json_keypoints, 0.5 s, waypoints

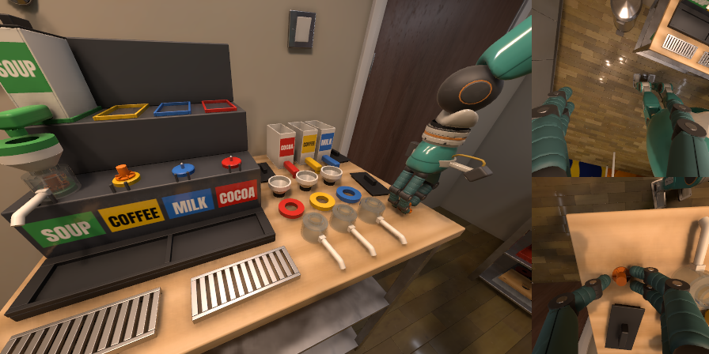R 229 -512 20, 0 1 -100, 30 95 0, 26, tips 0 -22 145, 12 21 146, -12 21 146. L 265 339 363, 0 0 -100, 0 -100 0, 126, tips 0 75 145, 12 -74 147, -12 -74 147. Base. Head -38 31. Camera 179 -55 285, 67 -52 -52, -61 -79 0
{"right": {"points": [229.2, -512.7, 140.2, 221.7, -534.0, 20.1, 235.5, -490.3, 20.3], "thumb": [0.0, -22.2, 145.1], "index": [11.5, 20.8, 146.5], "middle": [-11.5, 20.7, 146.4]}, "left": {"points": [265.4, 338.7, 482.5, 265.4, 265.9, 362.4, 265.5, 412.0, 362.6], "thumb": [0.0, 75.1, 145.4], "index": [11.5, -74.0, 146.6], "middle": [-11.5, -74.0, 146.6]}, "base": [0.0, 0.0, 0.000], "head": [-0.661, 0.547]}

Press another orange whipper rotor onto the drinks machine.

{"right": {"points": [229.2, -512.7, 140.0, 223.7, -528.2, 19.9, 233.8, -496.1, 20.0], "thumb": [0.0, -16.1, 145.1], "index": [11.5, 13.2, 146.5], "middle": [-11.5, 13.2, 146.5]}, "left": {"points": [265.4, 338.8, 482.4, 265.4, 266.0, 362.3, 265.5, 412.1, 362.5]}, "base": [-0.1, 0.0, 0.000]}
